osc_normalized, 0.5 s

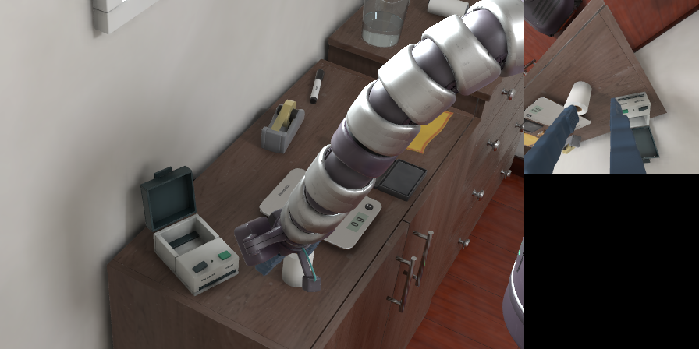R 537 240 102, 40 -25 -88, 46 88 -4, 72. Camera 39 1226 1257, 35 -67 -65, -86 -51 6

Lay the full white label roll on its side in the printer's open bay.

[-0.292, -0.148, -0.058, -0.079, -0.276, -0.036, -0.23]
